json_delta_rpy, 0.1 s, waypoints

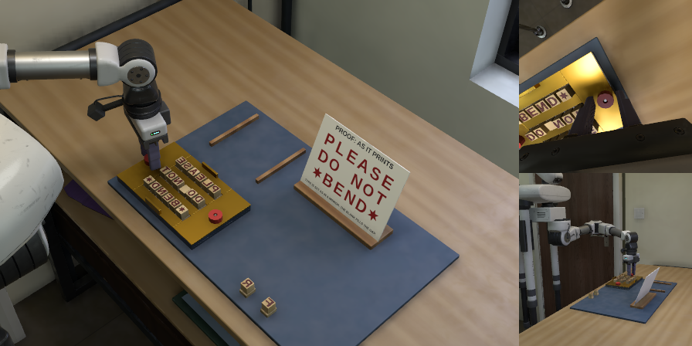R 645 132 43, 0 0 -100, 45 89 0, 35. Base. Camera -46 -636 1036, 56 41 -72, 59 -81 0

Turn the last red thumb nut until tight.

{"arm": {"position": {"x": -0.3, "y": 0.1, "z": 0.6}, "rotation": {"roll": 0.0, "pitch": 0.0, "yaw": 30.2}}, "base": {"forward": 0.4, "left": 0.2, "turn_left": 0.0}}
